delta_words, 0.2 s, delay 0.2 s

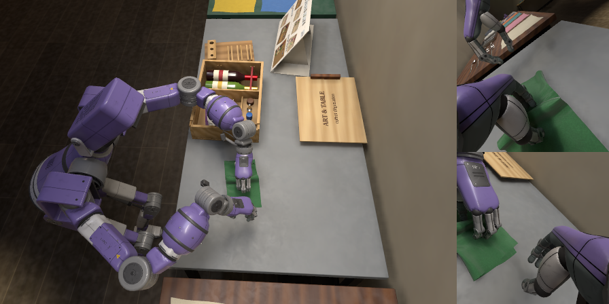R -7 1117 490, -4 100 -1, 96 4 27, 30, tips 15 24 124, 21 69 126, 4 69 125, -13 69 122. L -1 1187 664, 1 100 -1, 3 1 100, 45, tips 15 -23 124, 20 -79 126, 4 -85 125, -13 -85 122. Base. Camera 1202, -4 83 56, 100 4 0

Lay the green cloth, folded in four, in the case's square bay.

R right 0 open 1t500500500i500500500m500500500r500500500 L down 3 away 1 tipaway 0 open 23t500519501i501490499m500497500r500496500 B500500500
